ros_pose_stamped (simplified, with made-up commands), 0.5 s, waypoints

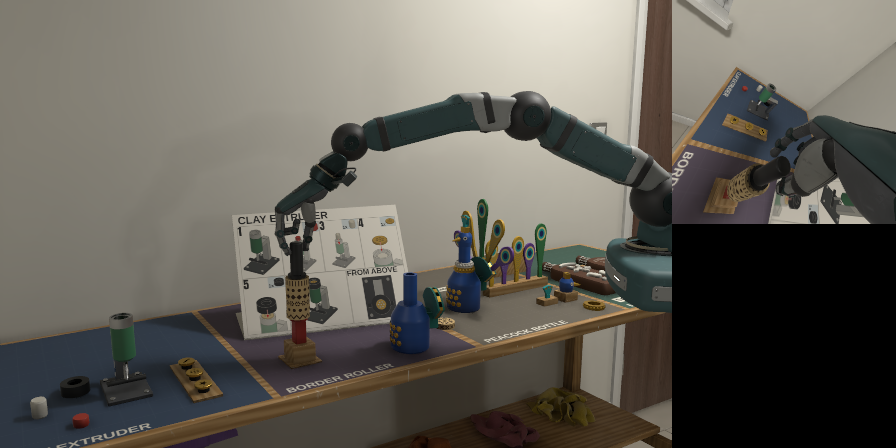R 787 223 1043, 0 0 -100, 96 27 0, 10, tips -1 30 124, 30 64 126, 7 45 69. Base. Camera 431 1407 1328, 22 -96 -19, -98 -22 -2
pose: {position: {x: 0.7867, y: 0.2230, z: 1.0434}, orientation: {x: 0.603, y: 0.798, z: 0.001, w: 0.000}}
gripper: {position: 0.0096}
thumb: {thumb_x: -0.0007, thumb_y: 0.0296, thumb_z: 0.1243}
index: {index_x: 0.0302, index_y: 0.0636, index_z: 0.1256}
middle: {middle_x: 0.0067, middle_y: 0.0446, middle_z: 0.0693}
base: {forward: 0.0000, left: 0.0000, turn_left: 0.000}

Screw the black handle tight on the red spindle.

pose: {position: {x: 0.7867, y: 0.2229, z: 1.0434}, orientation: {x: 0.602, y: 0.798, z: 0.002, w: -0.001}}
gripper: {position: 0.0000}
thumb: {thumb_x: 0.0128, thumb_y: 0.0425, thumb_z: 0.1231}
index: {index_x: 0.0230, index_y: 0.0487, index_z: 0.1219}
middle: {middle_x: 0.0066, middle_y: 0.0446, middle_z: 0.0685}
